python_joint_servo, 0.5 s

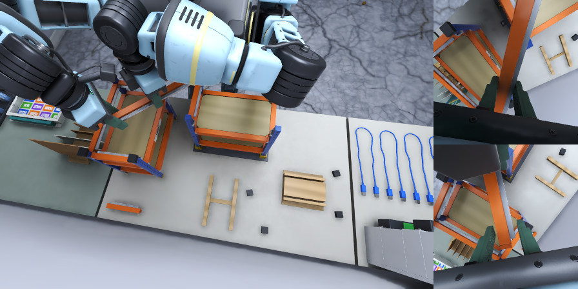R joints 151 27 -101 88 -47 95 104, 452 -103 405, -13 12 -98, 68 73 0, 38. L joints 139 10 -77 97 -67 99 -130, 376 -32 392, 7 -7 -100, 68 73 0, 25. Torso joints 434. Base. Camera 627 206 834, -33 -11 -94, -19 98 -5
right.servo_j([2.637, 0.470, -1.771, 1.530, -0.817, 1.664, 1.813])
right.gripper.move(0.038)
left.servo_j([2.425, 0.170, -1.338, 1.696, -1.161, 1.732, -2.272])
left.gripper.move(0.025)
torso.move(0.434)
base.move(0.000, 0.000, 0.000)

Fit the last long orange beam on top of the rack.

right.servo_j([2.639, 0.468, -1.728, 1.403, -0.836, 1.766, 1.627])
left.servo_j([2.426, 0.194, -1.347, 1.713, -1.150, 1.724, -2.182])
left.gripper.move(0.000)
